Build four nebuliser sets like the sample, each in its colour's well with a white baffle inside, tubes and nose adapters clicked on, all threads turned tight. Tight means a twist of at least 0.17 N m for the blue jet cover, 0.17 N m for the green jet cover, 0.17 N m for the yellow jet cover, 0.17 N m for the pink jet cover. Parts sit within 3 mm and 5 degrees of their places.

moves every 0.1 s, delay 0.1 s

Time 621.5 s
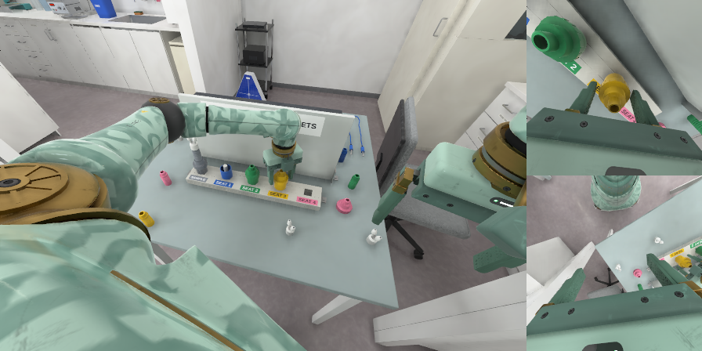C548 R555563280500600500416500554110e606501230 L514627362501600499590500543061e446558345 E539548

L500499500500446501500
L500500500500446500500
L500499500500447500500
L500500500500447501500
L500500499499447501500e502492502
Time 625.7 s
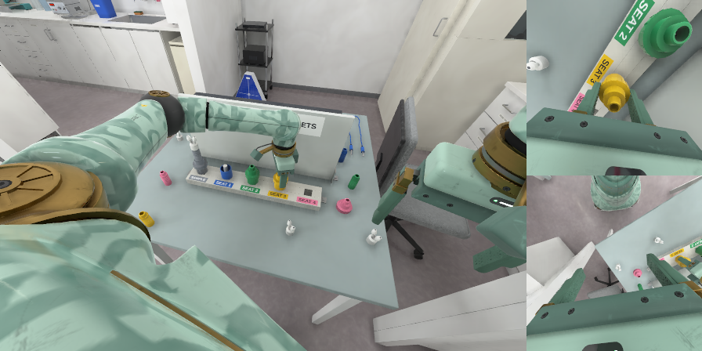C548 R555564280500600500416500554110e606501230 L514628362501600499495501600048e446555346 E539548

L499500500501553500500
L499500500500553500500
L499500500500552500500
L500500500501552500500
L500501500501550500500
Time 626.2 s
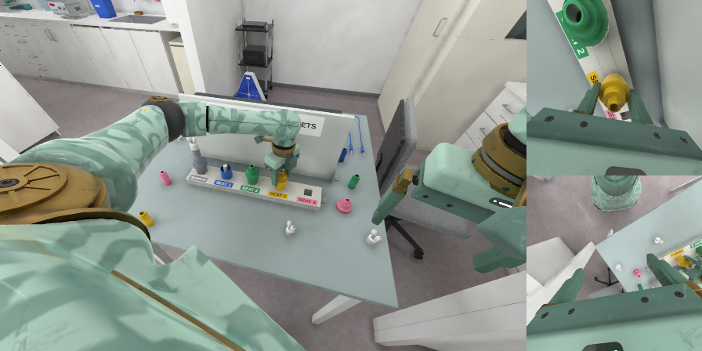C548 R555564280500600500416500554110e606501231 L514628362500600498578501563048e446558345 E539548

L499500500501537500500
L499500500500521500513
L499500500500509500500
hold
hold
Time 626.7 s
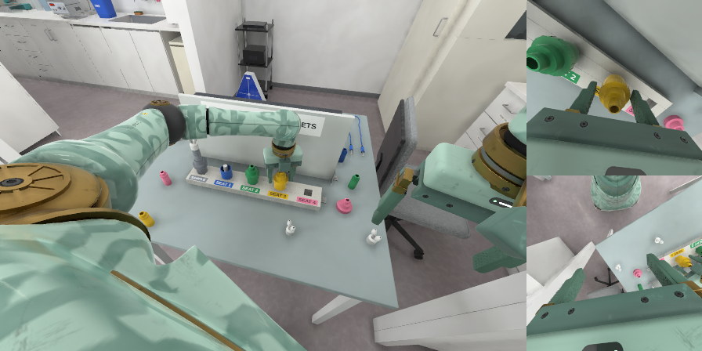C548 R555564280500600500416500554110e606501230 L514628362500600499599500512061e446559345 E539548

L501500499500496500500
L501500499500479500500
L500499500500459500500
L499499500500449500500e500492503
L500499500500447501500
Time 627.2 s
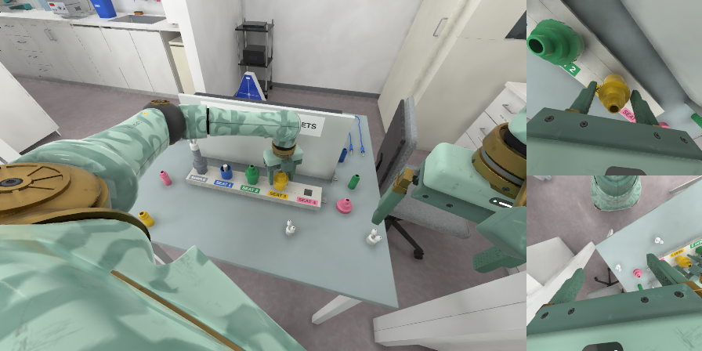C548 R555564280500600500416500554110e606501230 L514628362500600499592500540061e446559345 E539548

L500499500500446501500
L500499500500446500500
L499500499500447500500
L500499499500447500500
L500499500499446500500
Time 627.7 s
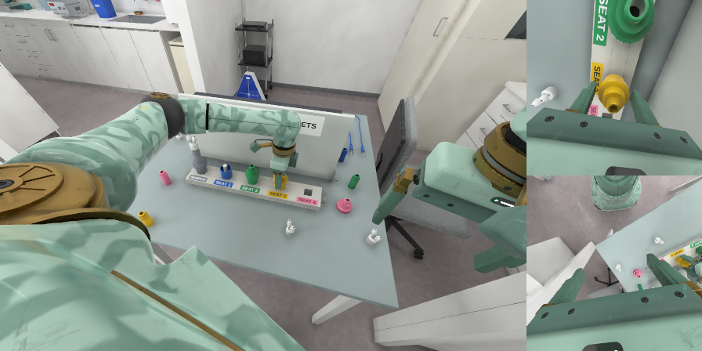C548 R555563280500600500416500554110e606501230 L514628362500600499521501598061e446555346 E539548

L500499500499446500500
L500500500500447501500
L500500499500447501500
L500499500500447500500
L499499500500447500500
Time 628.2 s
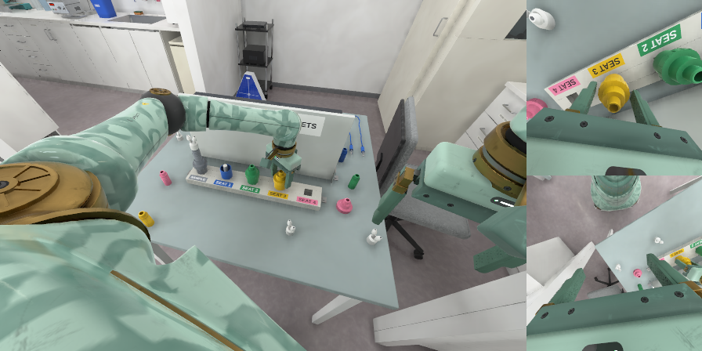C548 R555563280500600500416500554110e606501230 L514628362500600499432501573061e447553347 E539548

L500499500500446500500
L500499499499446500500e503492502
L500500499499447500500
L500500500500447500500
L500500500500447501500
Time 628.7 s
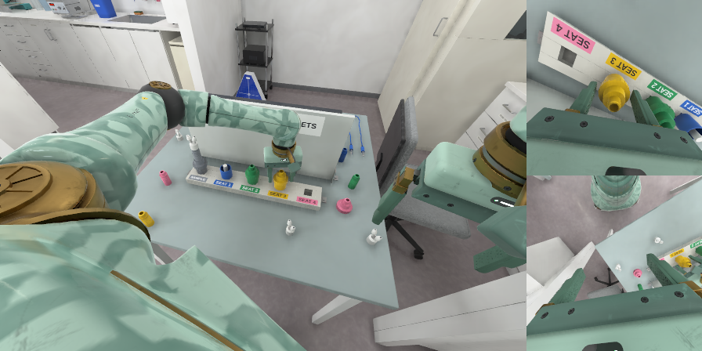C548 R555563280500600500416500554110e606501230 L514628362500600499401500486061e447550347 E539548

L500499500500449501500
L500499499500463500500
L500499499500479500500
L499499499500491500500
hold
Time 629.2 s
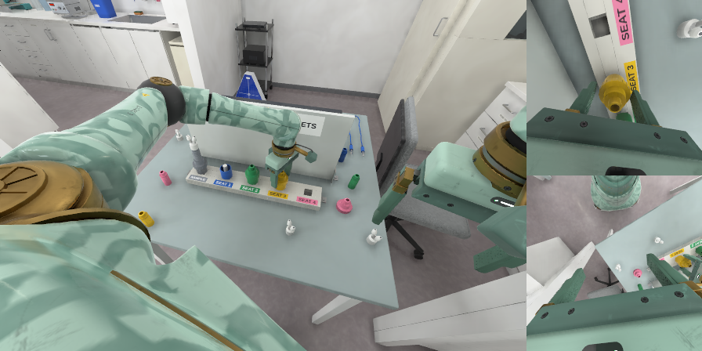C548 R555563280500600500416500554110e606501230 L514628362500600499436499423061e448549348 E539548

hold
L500500500500501500480
hold
L500500500500500500500
hold
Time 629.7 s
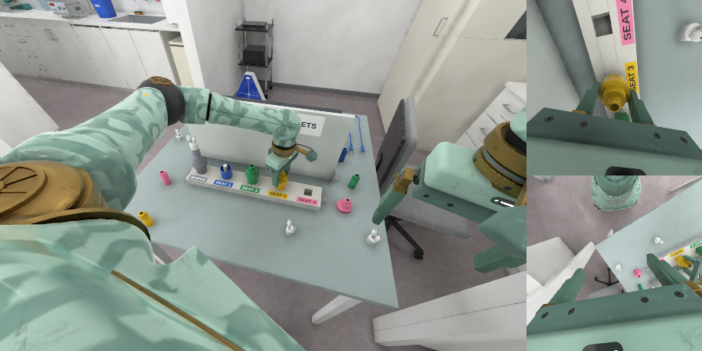C548 R555563280500600500416500554110e606501230 L514628362500600499438499422049e448549348 E539548

L500500500500503500500
L500500500500521500500
L500500500500541499500
L500500500500551499500
L500500500501553499500
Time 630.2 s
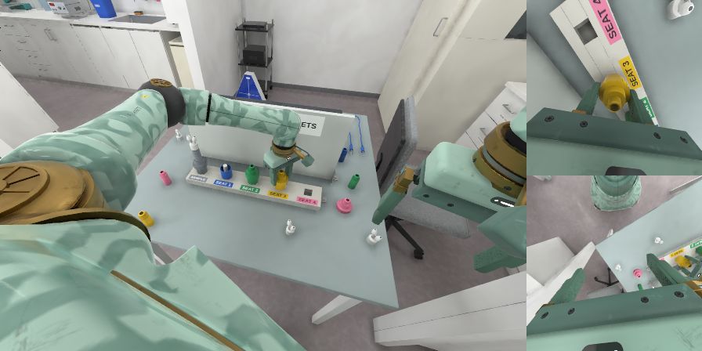C548 R555563280500600500416500554110e606501230 L514628362500600499413499450049e448550347 E539548

L500500499501553500500
L500500499500553500500
L500500500500553500500
L500500500500553499500
L499500499500553499500e498503499
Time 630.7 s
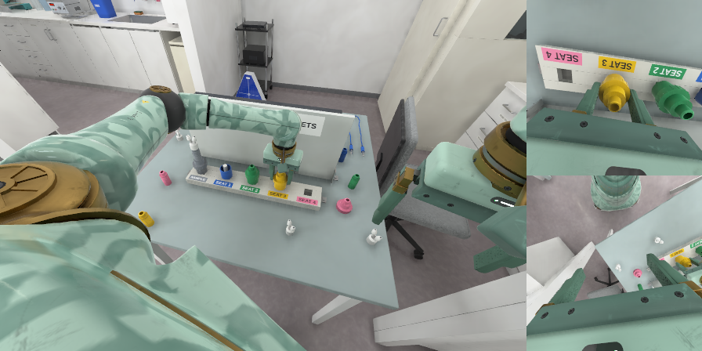C548 R555563280500600500416500554110e606501230 L514628362500600499409500542049e447553347 E539548

L499500499500553500500
L500501499500553500500
L500501499500550500500
L499501500500537500500
L499500500500522500500
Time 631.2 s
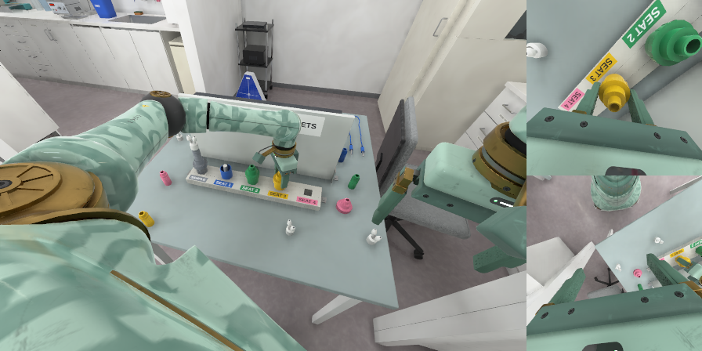C548 R555563280500600500416500554110e606501230 L514628362500600499476501597050e446555346 E539548

L499500500500511500500
hold
hold
L500500500500512500490
L500501500500522500500
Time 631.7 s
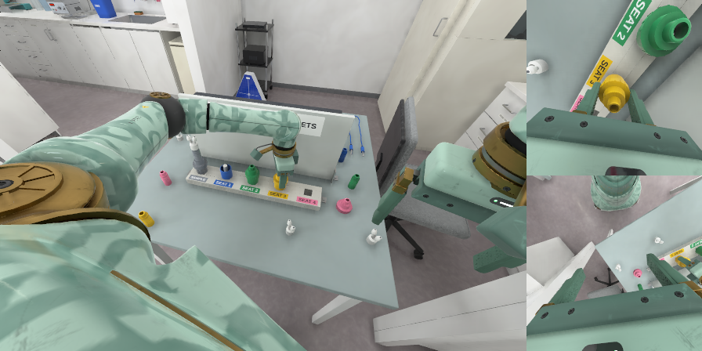C548 R555563280500600500416500554110e606501230 L514628362500600499490501600048e446555346 E539548

L500501500500518500500
hold
L499500500
hold
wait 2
L499500500500496500500
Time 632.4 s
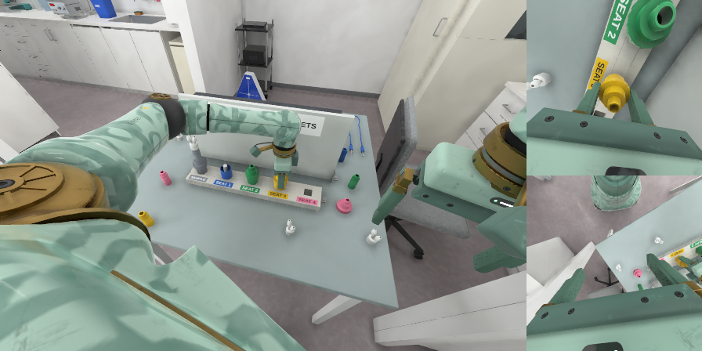C548 R555563280500600500416500554110e606501231 L514628362500600499508501600048e446556346 E539548

L499501500500489500513
L499500500500489500500
hold
hold
hold
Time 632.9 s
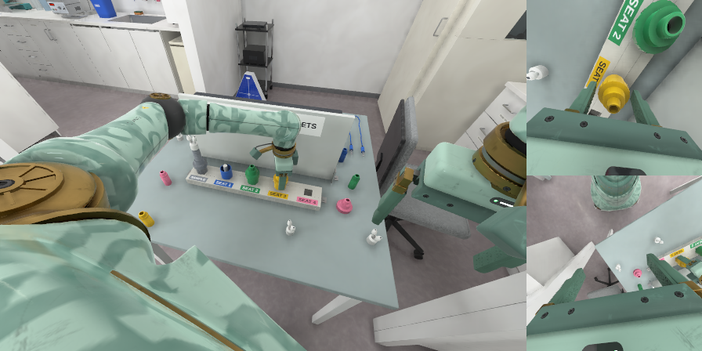C548 R555563280500600500416500554110e606501230 L514629362500600499496501600061e446556346 E539548

hold
L500490499
L501478499
L504464496500499499500
L509459491500497497497e498478504
L522469480500492494500
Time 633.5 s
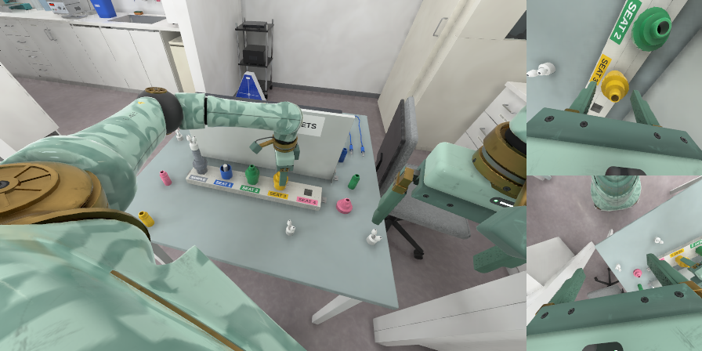C548 R555563280500600500416500554110e606501230 L515621361501600499496501600061e445552347 E539548

L534484470501488491496
L542495464502486488500
L545498465502486487500
L545501472503485487500
L545502483504485488496
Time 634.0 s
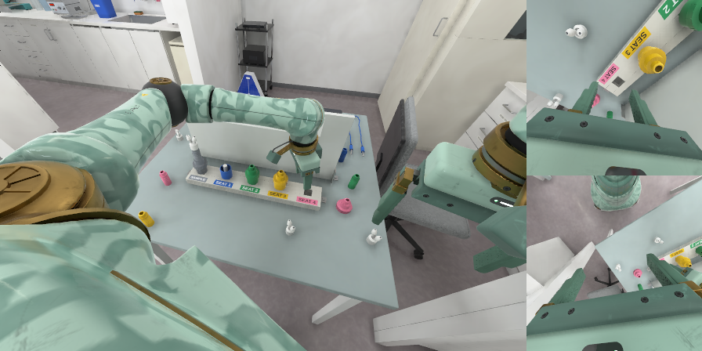C548 R555563280500600500416500554110e606501230 L532612347517598504476500597056e451549348 E539548

L546504498504485488500
L547505512505485488500
L547507525506485488500
L546508532507485488496
L546508536508485489500
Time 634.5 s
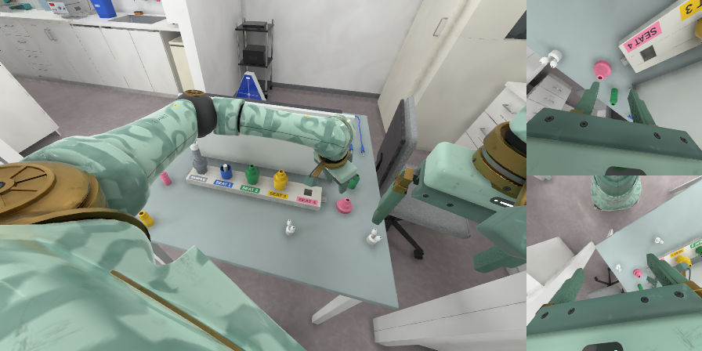C548 R555563280500600500416500554110e606501230 L556614348534592518451501587052e466555345 E539548

L546508537509485489500
L543508536509485490500
L538509532508487492500
L526512523506491494500
L514516513504495496497
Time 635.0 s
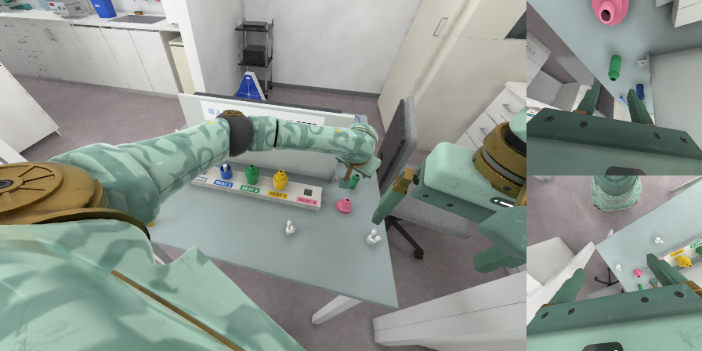C548 R555563280500600500416500554110e606501230 L579619365542582540430501572048e486561337 E539548

L504513507503497498497
L500507503
hold
hold
hold
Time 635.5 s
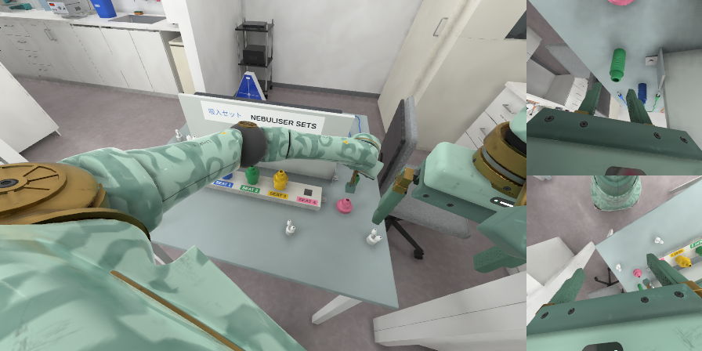C548 R555563280500600500416500554110e606501230 L583624369542579545427500568045e490564333 E539548

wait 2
L500506499500501501500
L501514499500501501493
L501524499e507507492
L499528500
L499523500
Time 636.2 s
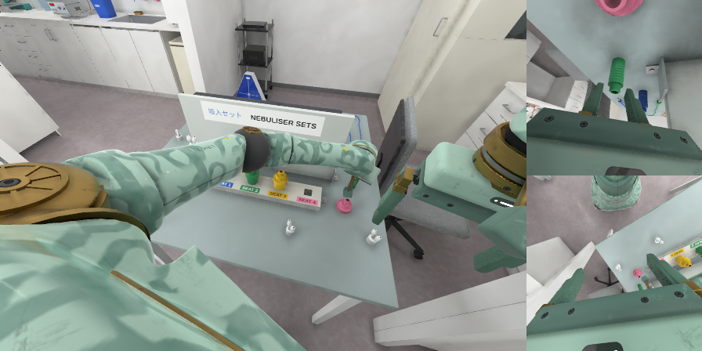C548 R555563280500600500416500554110e606501230 L583631369542579545427500569038e492566331 E539548

L499515499
L500507499
hold
hold
L499499499500500500478
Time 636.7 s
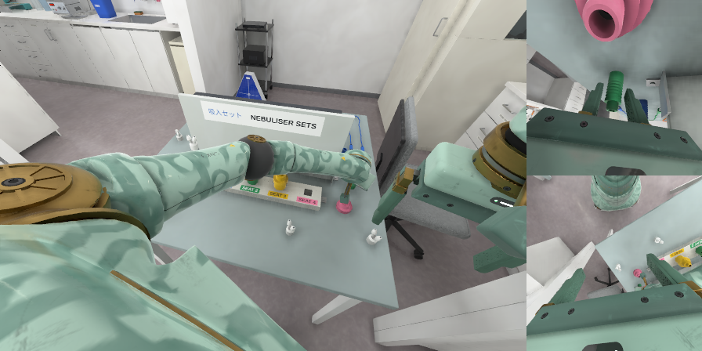C548 R555563280500600500416500554110e606501230 L583637368542579545427500569038e494569328 E539548

hold
L500500500
hold
hold
hold
L498489499
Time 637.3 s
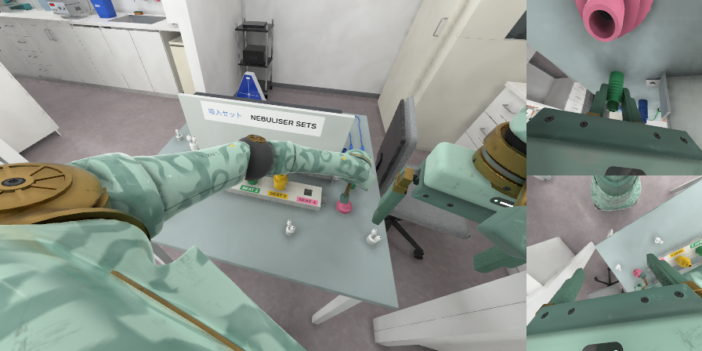C548 R555563280500600500416500554110e606501230 L583637369542579545427500569025e494569328 E539548

L495479497500501500500
L484472492500506500500
L471472485500510500500
L459473479500514500500e443486530
L454475476500515500500e441484525
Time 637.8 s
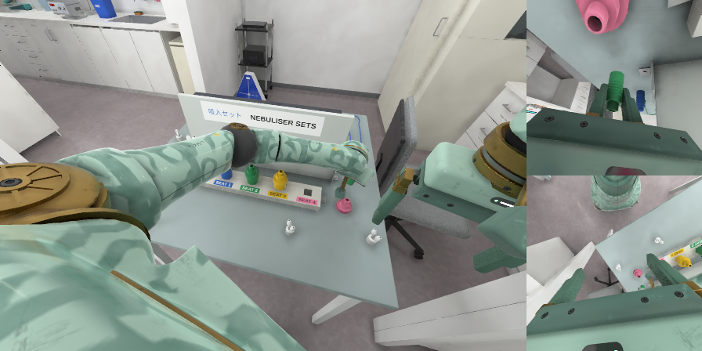C548 R555563280500600500416500554110e606501230 L577627365545579542433499574025e482566336 E539548

L452477475499516500500e441484519
L453478474499516500500
L453477474500516500500
L452476475500516501500
L450477477499517501500
